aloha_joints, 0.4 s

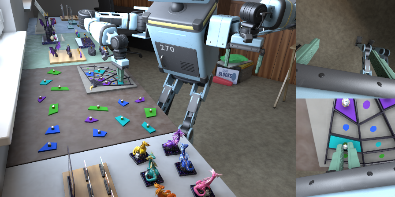R joints 127 51 -108 134 -95 78 -77, 369 -196 837, -1 0 -100, -35 -94 0, 11. L joints 35 112 12 118 117 -94 30, 368 429 1050, 0 0 -100, 0 -100 0, 110. Torso joints 364. Base. Camera 1369 626 1388, -75 -48 -46, -55 84 3
[0.608, 1.946, 0.205, 2.059, 2.037, -1.636, 0.528, 1.00, 2.216, 0.882, -1.886, 2.332, -1.662, 1.355, -1.338, 0.10, 0.364, 0.000, 0.000, 0.000]

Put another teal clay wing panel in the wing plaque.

[0.609, 1.946, 0.205, 2.060, 2.037, -1.637, 0.528, 1.00, 2.214, 0.881, -1.887, 2.332, -1.664, 1.354, -1.338, 0.20, 0.364, 0.000, 0.000, 0.000]
